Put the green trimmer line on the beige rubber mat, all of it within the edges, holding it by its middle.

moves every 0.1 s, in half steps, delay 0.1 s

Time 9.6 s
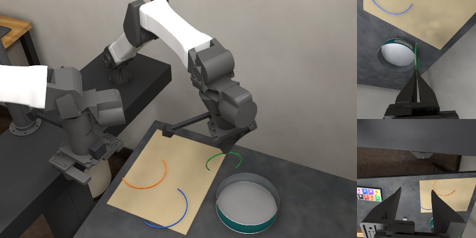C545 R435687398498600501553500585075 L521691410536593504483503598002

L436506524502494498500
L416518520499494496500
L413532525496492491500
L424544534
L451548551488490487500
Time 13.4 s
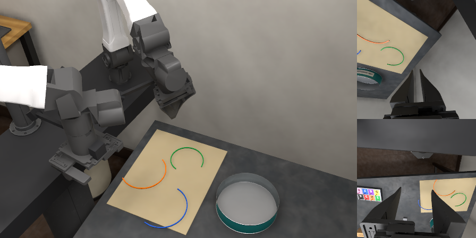C545 R435687398498600501553500585075 L488701452537593507479501598016

hold
hold
hold
hold
hold
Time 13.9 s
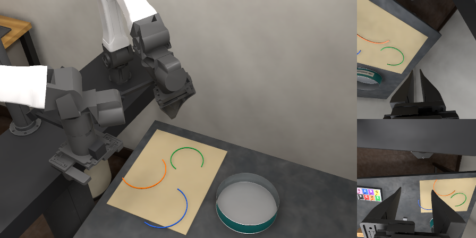C545 R435687398498600501553500585075 L488701452537593507479501598016

done
